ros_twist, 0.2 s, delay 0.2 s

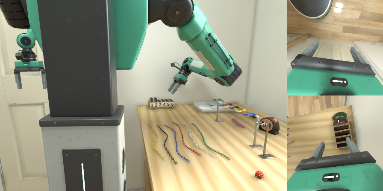R 599 -334 118, -7 57 -82, 99 11 -1, 74. L 315 388 202, 0 0 -100, 0 100 0, 110. Base. Camera -571 -141 333, 98 -1 -20, -1 -100 -1

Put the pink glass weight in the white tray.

right_twist: {linear: {x: 0.039, y: 0.160, z: -0.027}, angular: {x: 0.71, y: 0.06, z: 0.05}}
right_gripper: {position: 0.074}
left_twist: {linear: {x: 0.000, y: 0.000, z: 0.000}, angular: {x: 0.00, y: 0.00, z: 0.00}}
left_gripper: {position: 0.110}
cmd_vel: {linear: {x: 0.000, y: 0.000}, angular: {z: 0.00}}
